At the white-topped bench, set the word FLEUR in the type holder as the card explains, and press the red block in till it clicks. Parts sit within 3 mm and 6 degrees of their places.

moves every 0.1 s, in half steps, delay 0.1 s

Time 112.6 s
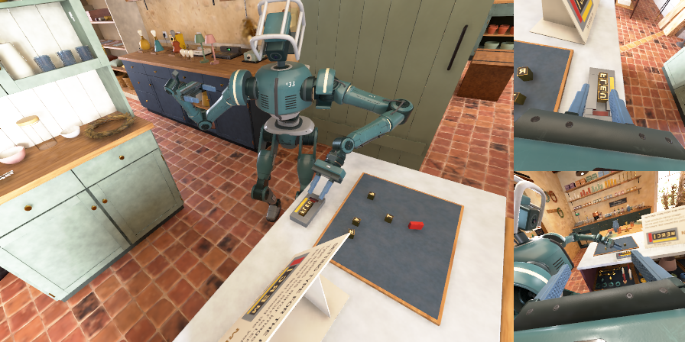C539 R425593503587507450450504413110e395655563 L534657401441559445431500573037e628615475

L548486502500526500500
L539490502500522500500
L526494502500518500500
L515496501500512500500
hold
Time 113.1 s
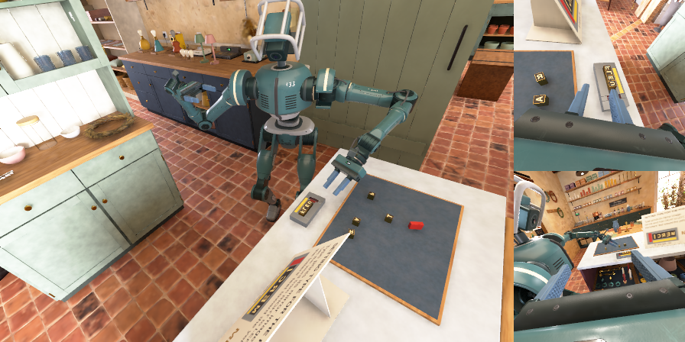C539 R425593503587507450450504413110e395655563 L544654401431559457448500585037e632612480

L502500501
hold
hold
hold
B506498500
B518493500
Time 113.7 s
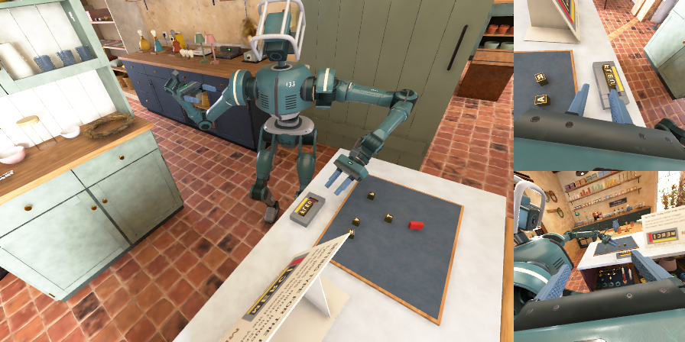C539 R425593503587507450450504413110e395655563 L545654401431559458449501586037e631612480

B532488500
B543484500
B551481500
B556479500
B557478500
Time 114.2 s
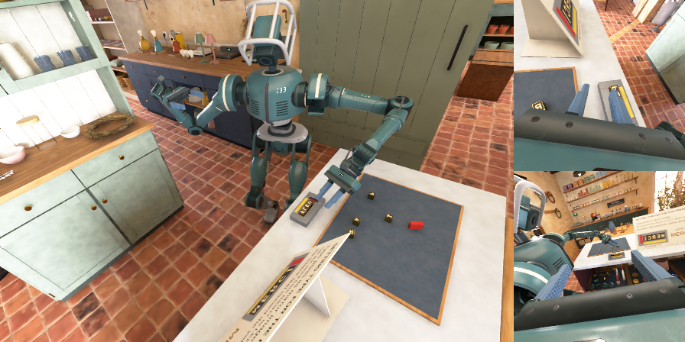C539 R410593483587507450450504413110e380655543 L529654381431559458449500586037e616612460

B553480499
B546483499
B536486500
B524491500
B510496500
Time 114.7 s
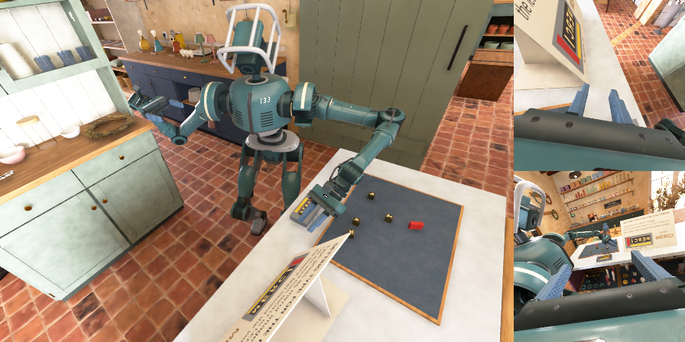C539 R394594464587507450450504413110e365655524 L514654362431559459449500586037e601612441

hold
hold
hold
hold
hold
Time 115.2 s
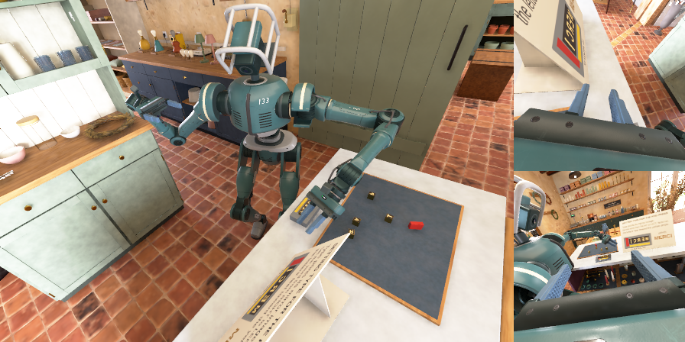C539 R395593464586507450450504414110e365655524 L514654362431559458449500586037e601612441

hold
L506502501500504500500
L515502501500508500500
L531502500501516498500
L544504502501524498500
L561506504501532498500
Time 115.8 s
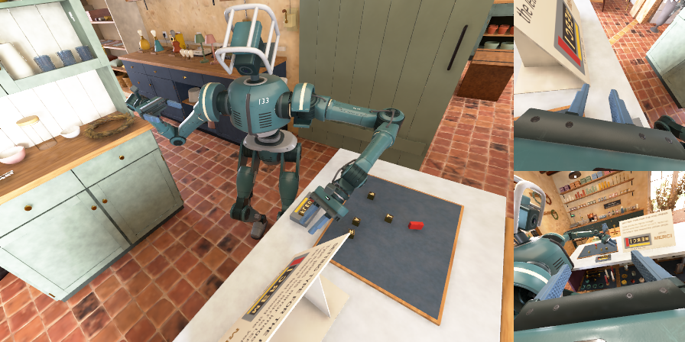C539 R395593464586507450450504414110e364655524 L518654362428560465456501590037e602612442

L572506504500540500500
L582506505502546501500
L588506504501550498500
L589506504501550498500
L584506506501548498500
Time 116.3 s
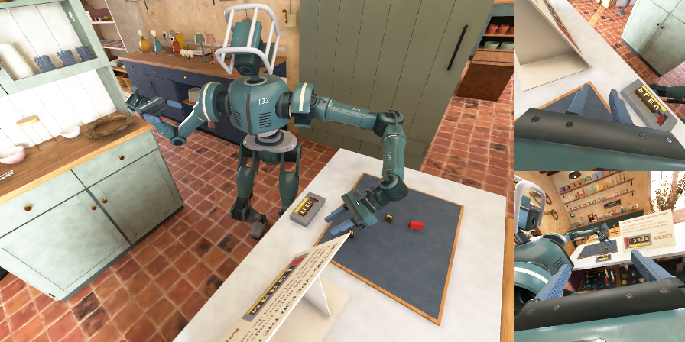C539 R395593464586507450450504414110e364655524 L539656364420560495494501600037e599615438

L572508504501544498500
L560510505501536498500
L544514506501528498500
L530516506501522498500
L513518504501516498500
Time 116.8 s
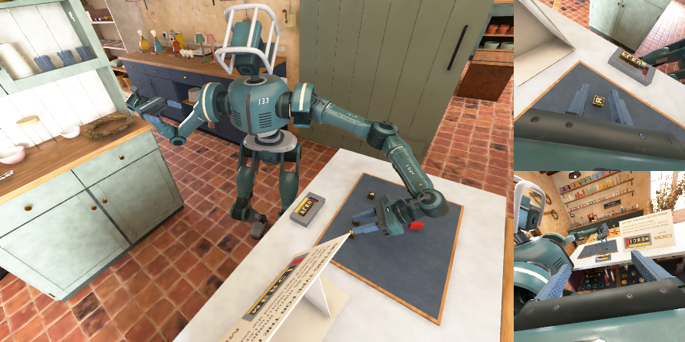C539 R395593464586507450450504414110e364655524 L556658365423560522527501596037e590618427

L501516503
L497508501499502497500
hold
hold
L500502500
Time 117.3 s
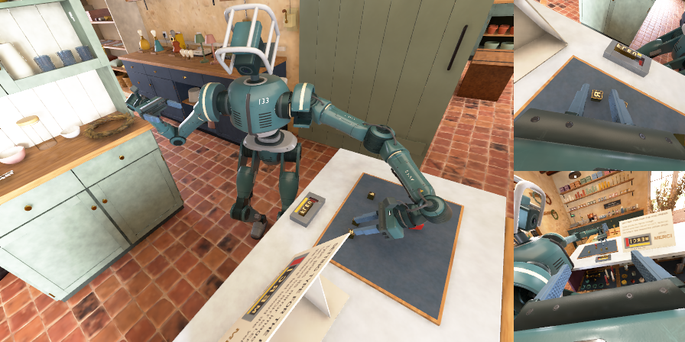C539 R395593464586507450450504414110e364655524 L557660366425561525532500595037e588619426

hold
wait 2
L497508501500500500497
L494518504
L488530505502498501500
L488536505
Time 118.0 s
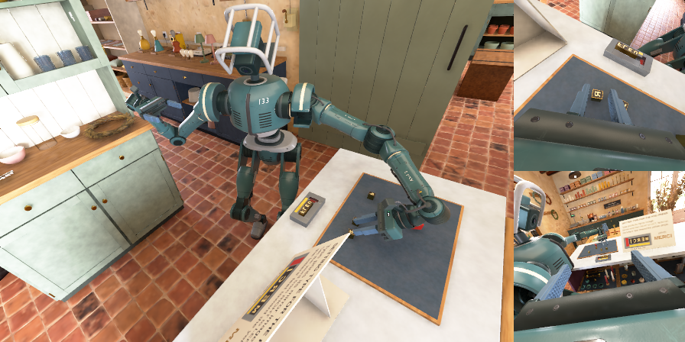C539 R395593464586507450450504414110e364655524 L556663366425561525532500595034e589620426

L491530504
L495520502
hold
L500504500
hold
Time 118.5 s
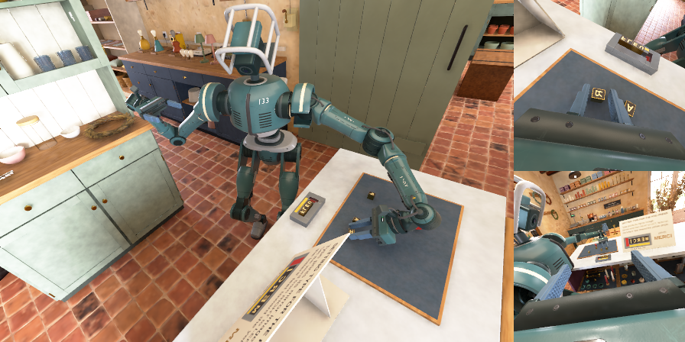C539 R395593464586507450450504414110e364655524 L554669367424560525531500595034e588622426

hold
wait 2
L500498500500500500478
hold
L500500500
hold
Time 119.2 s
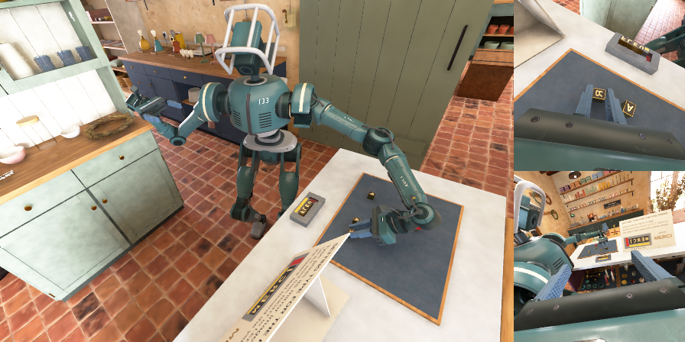C539 R395593464586507450450504414110e364655524 L554669367424560525531500595021e588622426

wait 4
L500492500
L500482500
L500466500
L498456499
L500456500
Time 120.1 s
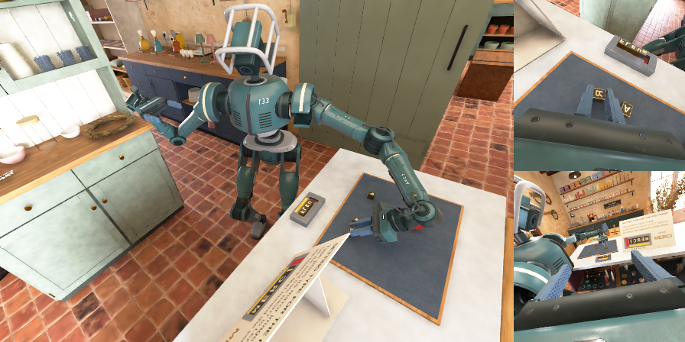C539 R395593464586507450450504414110e364655524 L554664367424560525531500595021e590620427

L500464500
L500480500
hold
hold
hold
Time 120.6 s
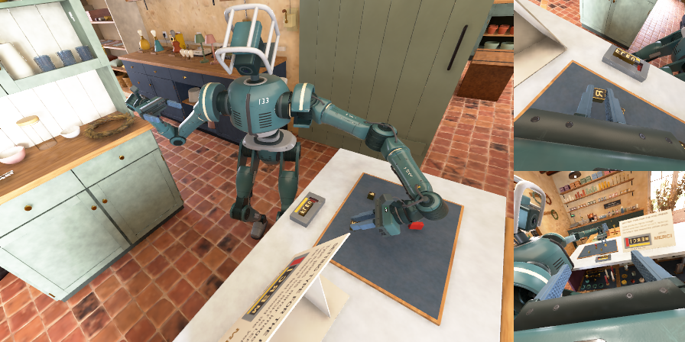C539 R395593464586507450450504414110e364655524 L554658367424560525531500595021e590618428

B497501500
B489504500
B478508500
B467512500
B458516500
B450518500
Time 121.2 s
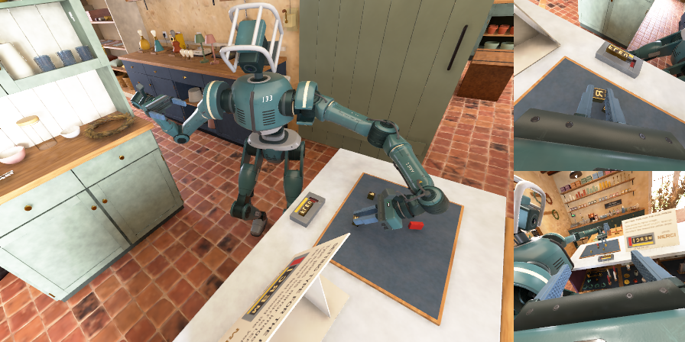C539 R401594473587507450450504413110e373655535 L561658376424560525532500595021e599618439

B444520500
B440522500
B438523500
B439523500
B442522500
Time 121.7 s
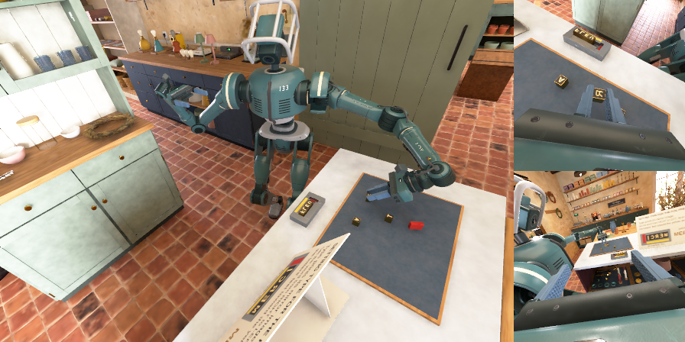C539 R422593499586507450450504413110e394655562 L581658402424560525531500595021e620618466

B446520500
B453517501
B461514501
B471510500
B481507499
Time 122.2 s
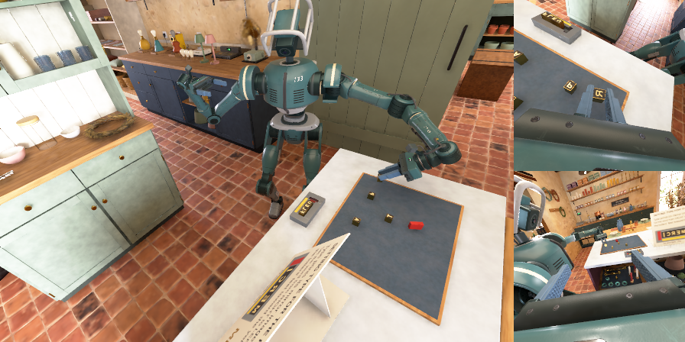C539 R439593521587507450450504413110e409655582 L598658424424560525531500595021e635618486

hold
hold
hold
hold
hold
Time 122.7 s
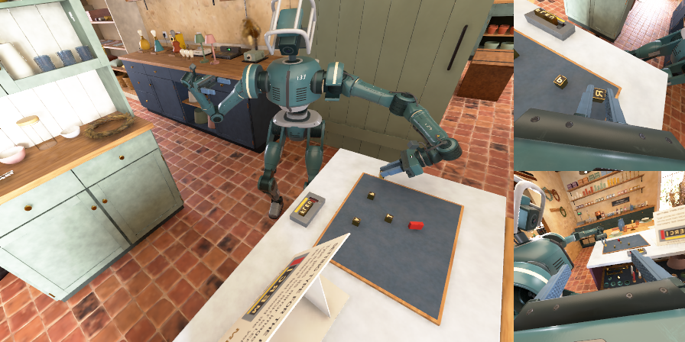C539 R440594523586507450450504414110e410655584 L600658426424560525532500595021e636618487

hold
hold
L492500498500496500500
L482500496500490500500
L467500490500482500500
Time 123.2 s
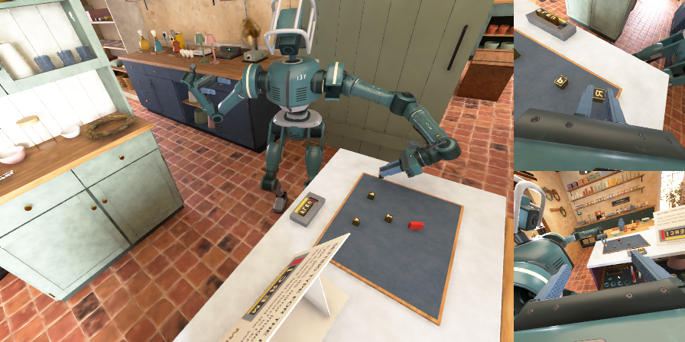C539 R440593523586507450450504414110e410655584 L598658426424560523528500596021e637618488

L451500487500476500500
L433500482500466500500
L418498477497458501500
L408500474497450501500
L400500472500448500500
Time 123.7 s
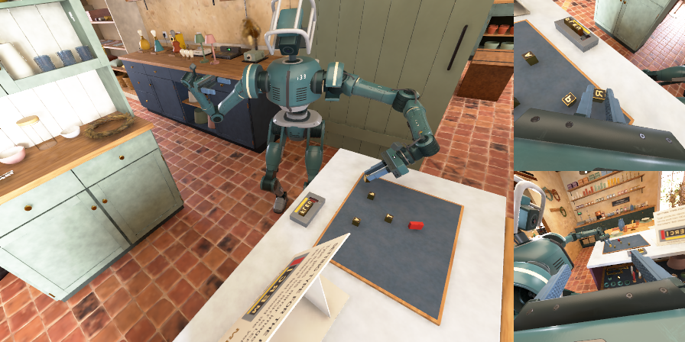C539 R441593523587507450450504413110e410655584 L579658420421561496495500600021e642617494

L398500471500446500500
L400498472497448501500
L409496477497452501500
L417496479499458502500
L423496479499462502500
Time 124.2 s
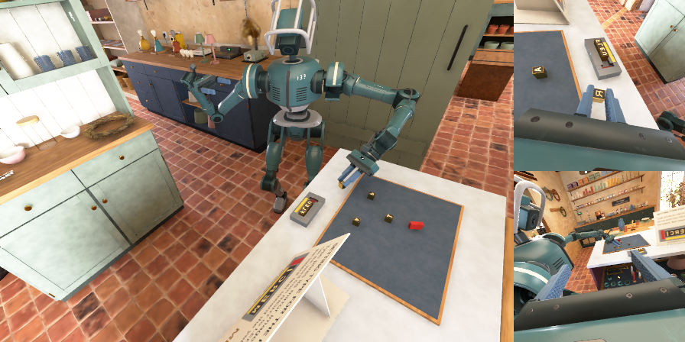C539 R440593523586507450450504414110e410655584 L554658414430561462452500588021e640617492

L427498481498464499500
L428500482498464499500e456498453
L432504479499466502500
L436508479499468502500
L447514480499472502500
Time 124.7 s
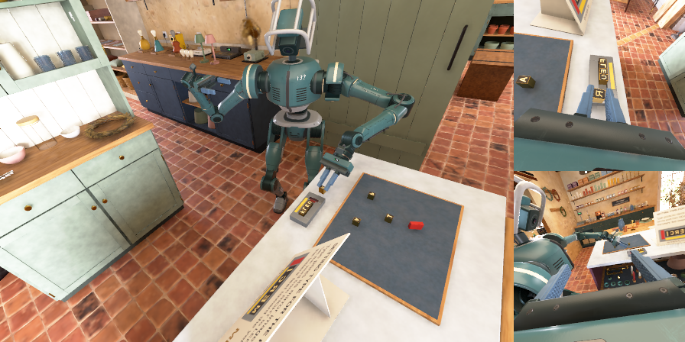C539 R440593523586507450450504414110e410655584 L536659408445561442428500569021e629619480

L462516483499480502500
L477518488500488500500
L489514495
L495510497500498500500
hold
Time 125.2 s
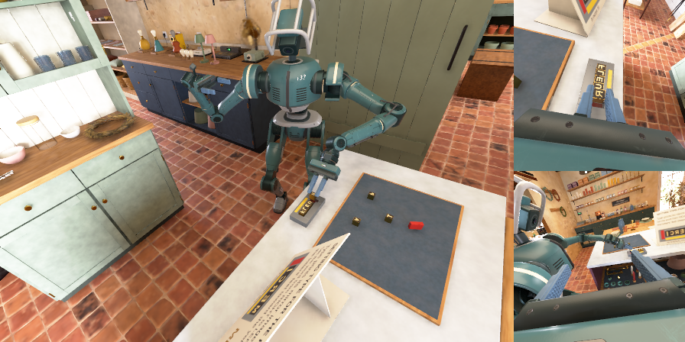C539 R440593523586507450450504414110e410655584 L530663406451560437421500561021e622624476

L500500500
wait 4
L500500500
L499504497
L496508494
L496510494
L497510496
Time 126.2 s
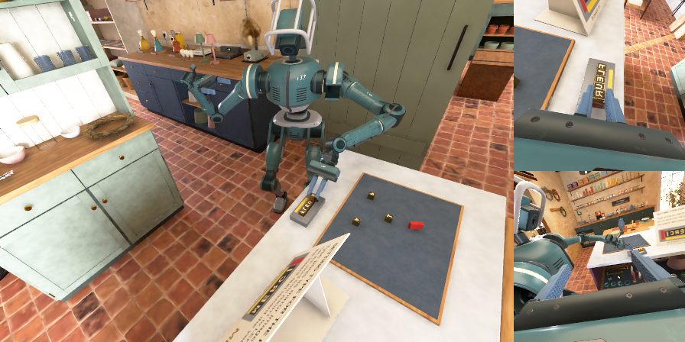C539 R440593523586507450450504414110e410655584 L529664405451560437421500561021e621625476

L496508498
L496508498
L499510497
L499510497
L497510496
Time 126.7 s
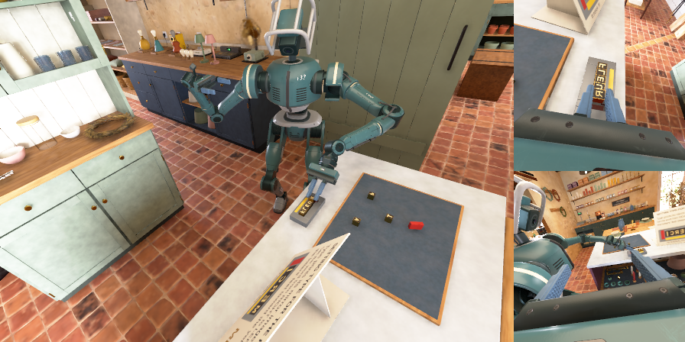C539 R440593523586507450450504414110e410655584 L529667404451560437421500561021e620626476

L498508499
L498508499
hold
hold
L498500499499500502512
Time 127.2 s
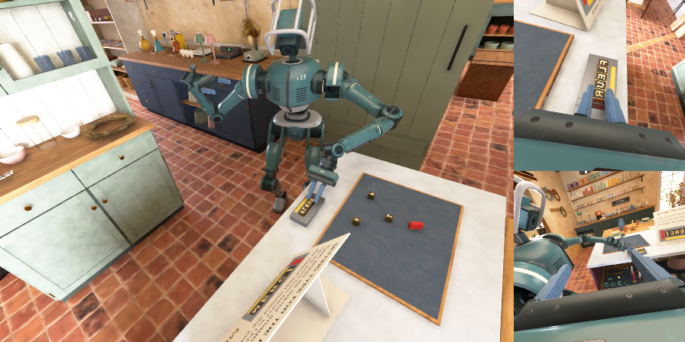C539 R441593523586507450450504414110e410655584 L528669404451560437421500561021e620627476

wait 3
L500500500
hold
hold
L500492500
L503480499500500500520
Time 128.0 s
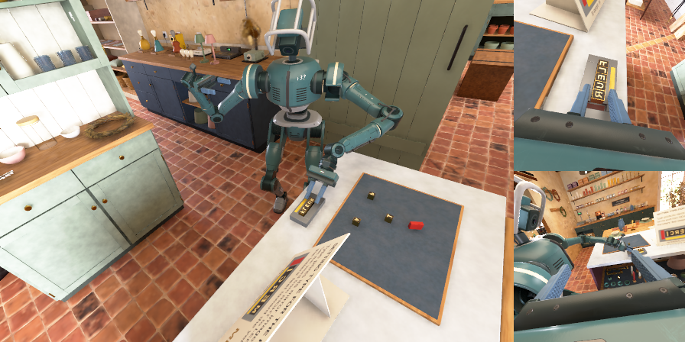C539 R440593523586507450450504414110e410655584 L528669404451560437421500561033e620627476

L509464496
L522454491500496500500
L550454480500490500500e530470513
L577460471498486499500e538468519
L595472467498484499500
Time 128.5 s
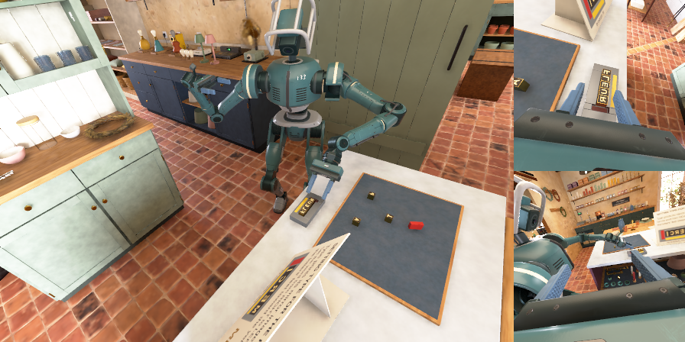C539 R440593523586507450450504414110e410655584 L536659401454560434418500557053e625621478

L601480463500482500500
L605486461500480500500
L606490462499480502500
L608494462497480501500
L609496461498480499500e526486524
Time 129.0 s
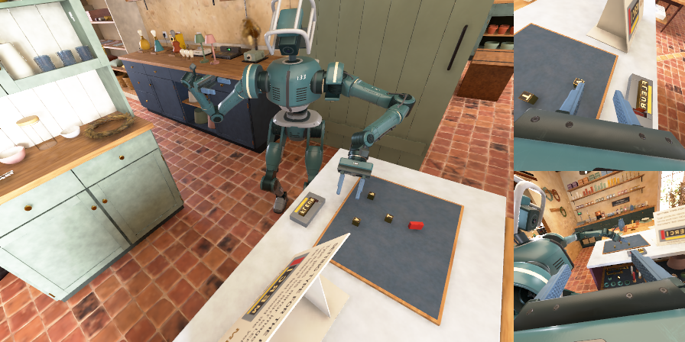C539 R440593523586507450450504414110e410655584 L563654391465559427409500542053e635617486

L606502462500480500500e520486519
L606504462498480499500
L606510463498480499500
L601510463498482499500
L589512466500484500500
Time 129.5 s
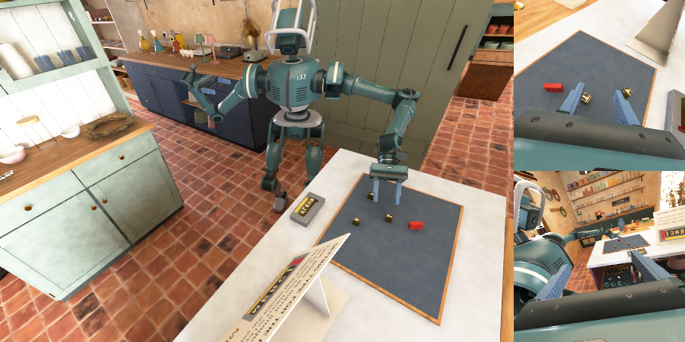C539 R440593523586507450450504414110e411655584 L592655381480558421403500525053e639616490

L573514470500486500500
L556516472498488499500
L541518476498492499500
L525516481500494500500
L511512487
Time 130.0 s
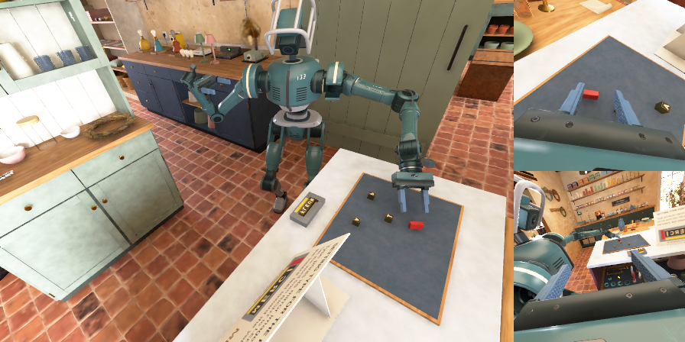C539 R440593523586507450450504414110e411655584 L608659374488557419401500515053e638617488

L503506495
hold
hold
L500500500
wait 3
L499504497500500500497
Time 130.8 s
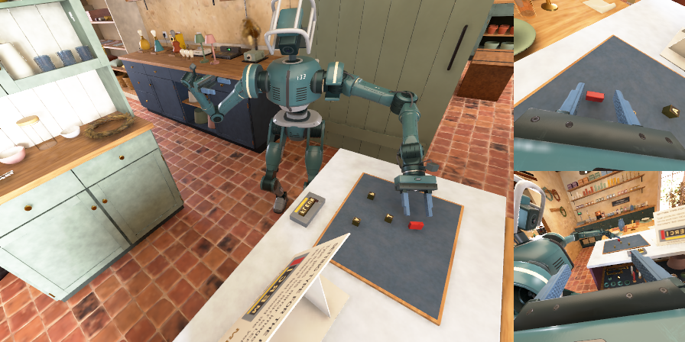C539 R440593523586507450450504414110e411654584 L609660373489558419401500514053e637618488

L501510494500498500497
L503520490500496500500
L502528487499496502500
L499530488
L500526491498498499500e489504490
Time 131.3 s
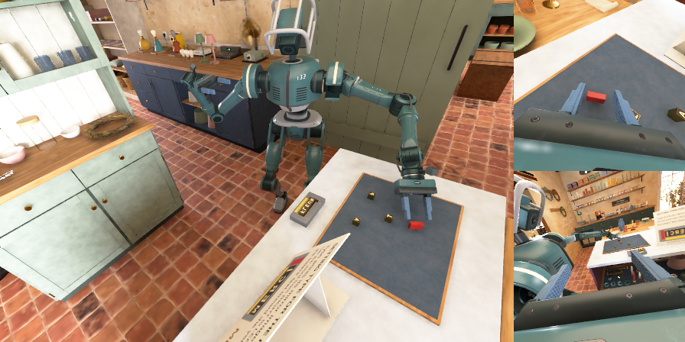C539 R440593523586507450450504414110e411654584 L609665370490557419401499512050e634620486

L501518494
L500510496
hold
hold
hold
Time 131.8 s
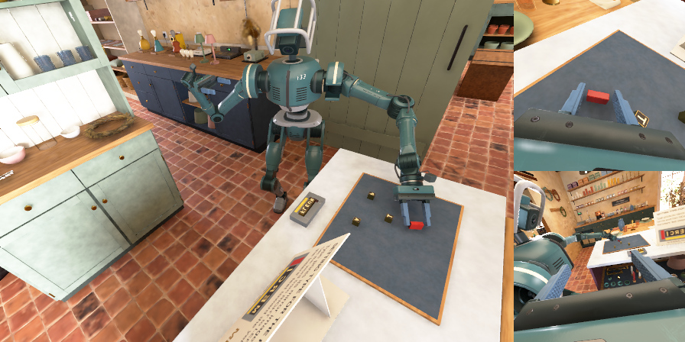C539 R440593523586507450450504414110e411654584 L609669369491557418401500511050e633620485

L500500500
L500500500500500500478
hold
hold
hold
hold
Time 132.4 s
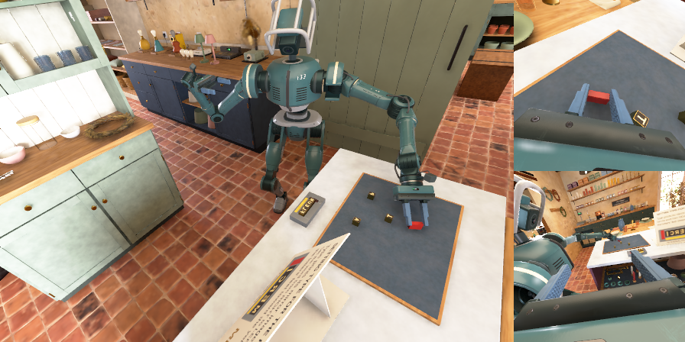C539 R440593523586507450450504414110e411654584 L609669369491557418401500511037e633621485

hold
L500492500
L497480501
L491462504500502500500
L481452511500504500500
L454452524500510500500
L426460537502516501500
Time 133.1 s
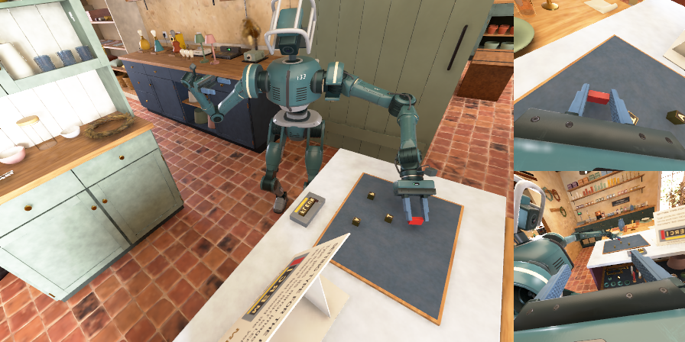C539 R441593523587507450450504413110e411654584 L606660371489557418401500513037e636617486

L410472547502518501500
L401480551500520500500
L399486555500522500500
L399492555500522500500e499494497
L396496555499522502500
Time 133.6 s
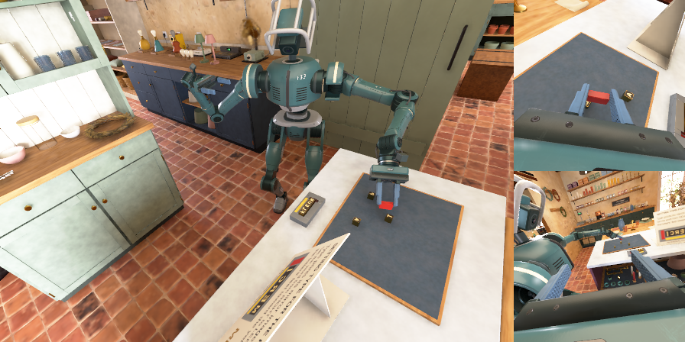C539 R440593523587507450450504413110e410655584 L581654384475557422405500531037e638616488

L394498555499522502500
L397504554502522501500
L397508554502520501500
L398510552500520500500
L403512552500520500500e473512478
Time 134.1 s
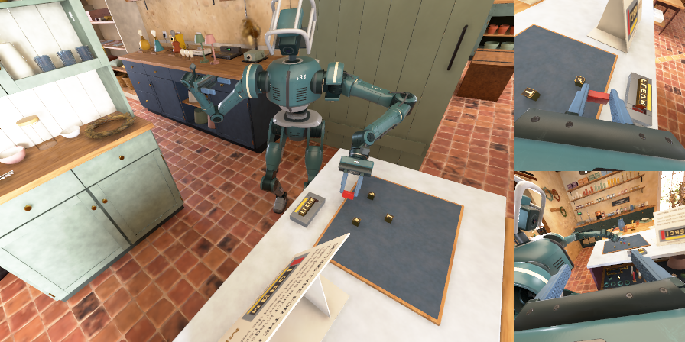C539 R440593523587507450450504413110e410655584 L553655398460557428413500549037e633619484

L413518544500518500500e471510477
L427522535499516502500
L443528525500512500500
L460528513500508500500
L476524504
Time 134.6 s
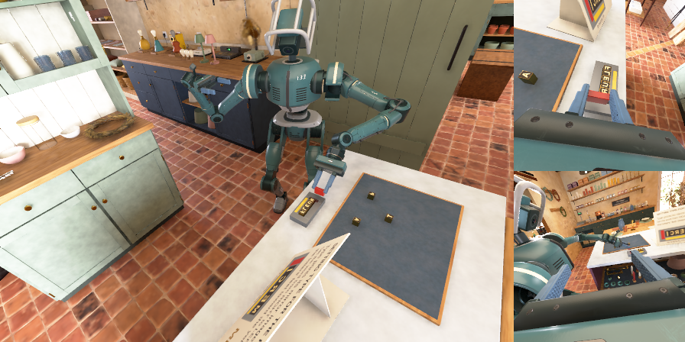C539 R440593523586507450450504414110e410655584 L534660408451557434420500560037e626623479

L489520499
hold
L500502500
hold
hold
hold
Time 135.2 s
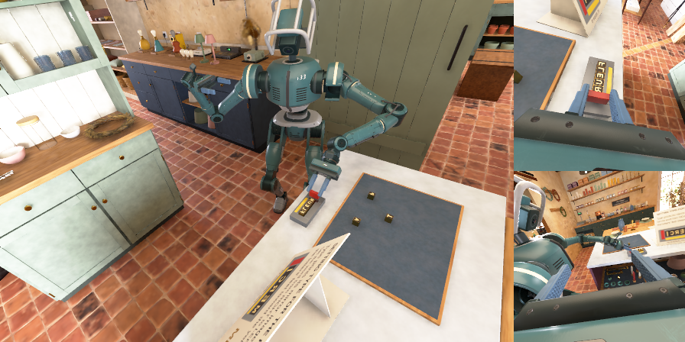C539 R440593523586507450450504414110e410655584 L531664408450557435421500561037e625625478

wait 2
L499502497
L498506495503502499500
L497508492
L496506494
L496508498
L498510499
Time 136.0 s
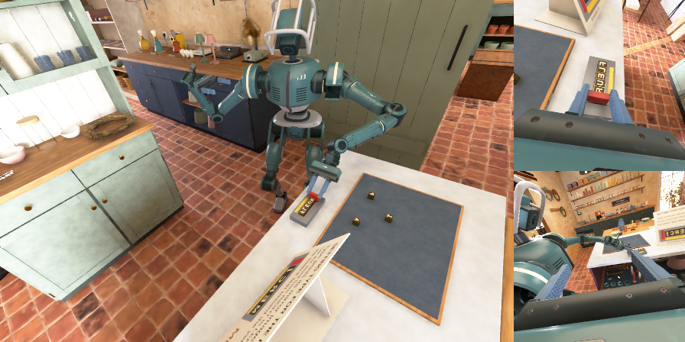C539 R440593523586507450450504414110e410655584 L531666406449558436421500562037e623625478

L500512500
L502512501
L502516501
L500522500
L500526500
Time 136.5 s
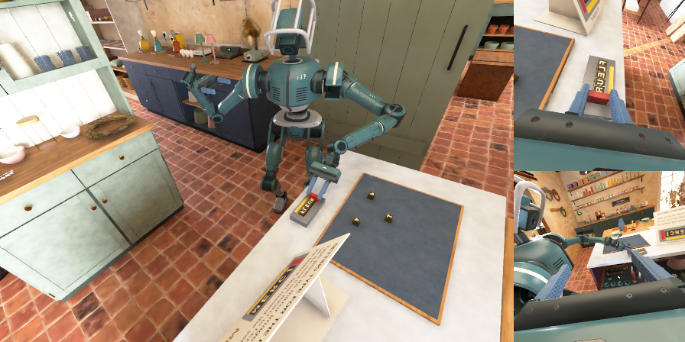C539 R441593524586507450450504413110e410655584 L531666406449556435421501562037e623626478

L500530500
L500524500
L500518500
L500522500
L500524500
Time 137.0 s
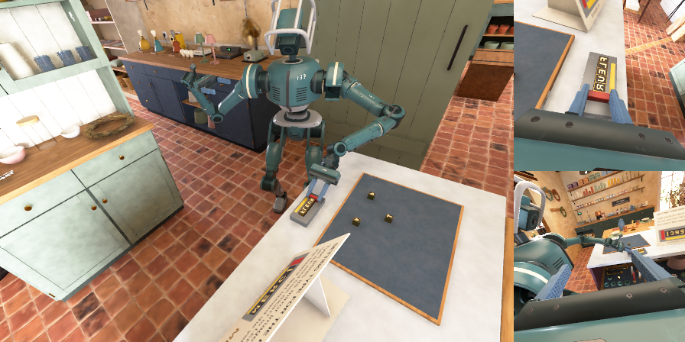C539 R441593524586507450450504413110e410655584 L531669406449557435421500562037e623628478

L500528500
L502532501
L499502497500500500500
L499504497504500497500
hold
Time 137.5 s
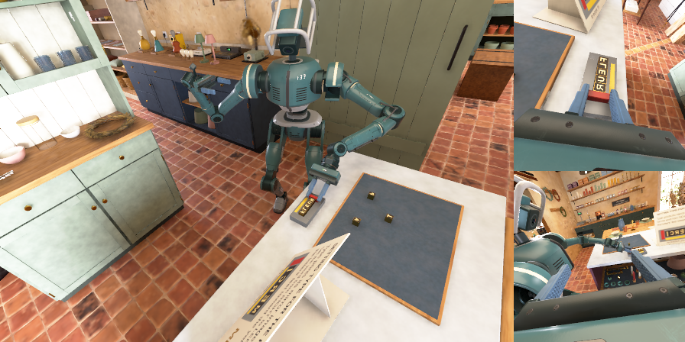C539 R441594523586507450450504414110e410655584 L531669406449556435421500562037e623628478

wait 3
L500504500
L500504500503500499500
hold
L498500499
L498498499
hold
hold
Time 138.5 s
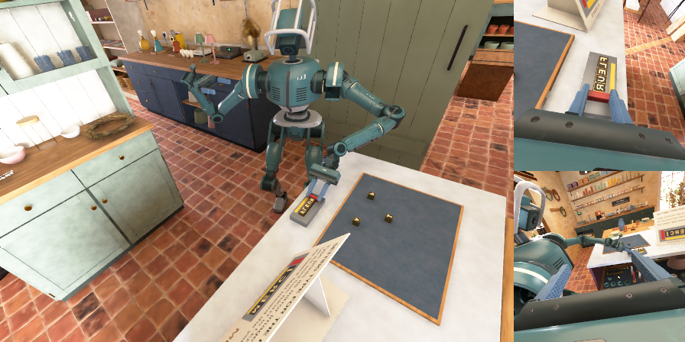C539 R441593523586507450450504414110e410655584 L531669406449557435421500562037e623628478

hold
L500500500
L500502500501500498517
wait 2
L500502500
L500500500
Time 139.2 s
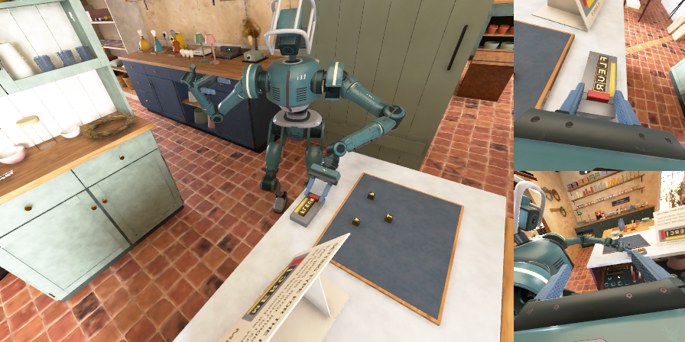C539 R440593523586507450450504414110e410655584 L530669406450558436421500562054e623628478

L500494500
L502482501
L506464505
L508450511
L518438522
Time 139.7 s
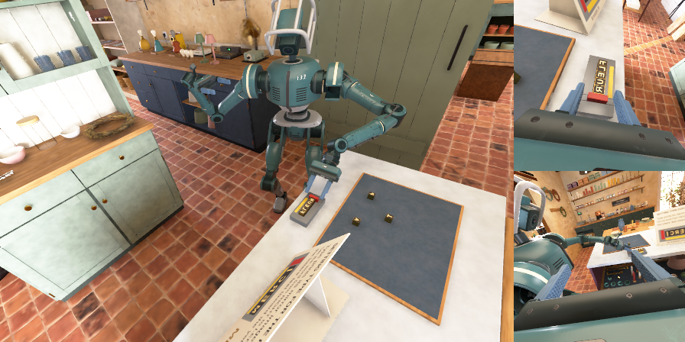C539 R440593523586507450450504414110e410655584 L531662408450558436421500562054e625625478

L528432534
L532434538e541462525
L532444538
L526456533
L521468526
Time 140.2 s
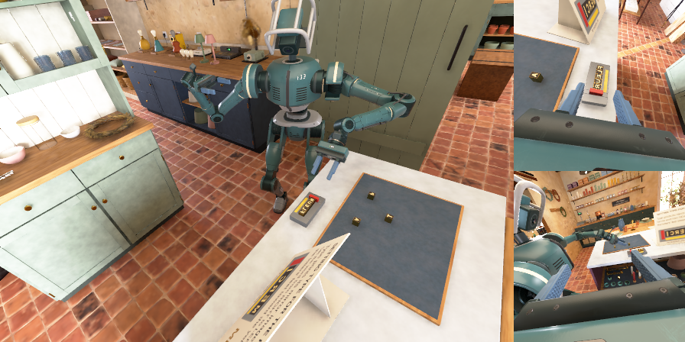C539 R440593523587507450450504413110e411655584 L539646417450558436421500562054e634617485

L514478516
L508486511
L504492506
hold
hold
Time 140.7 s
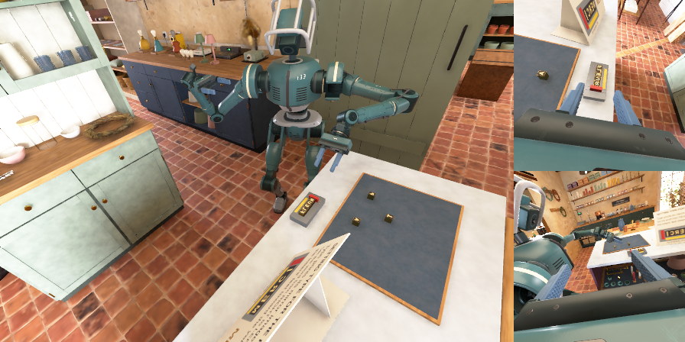C539 R440593523586507450450504414110e411655584 L541643420450558436421500562054e637615487

hold
hold
hold
hold
hold
